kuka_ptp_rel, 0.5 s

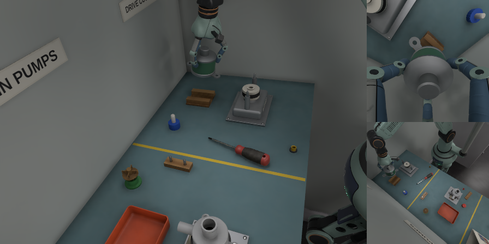R joints 20 25 85 3 53 -34, 545 -199 1055, 17 -6 -98, 96 22 15, 74, tips 0 -45 146, 40 23 146, -38 21 146. Torso joints 285. Base. Camera 241 622 1473, 36 -70 -62, -92 -37 -11

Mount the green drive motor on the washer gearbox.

PTP_REL {A1 1.18, A2 -9.85, A3 13.99, A4 1.31, A5 -11.26, A6 16.49}
GRIP(59.0)
SET_middle({middle_x 1.2, middle_y 0.7, middle_z 0.0})
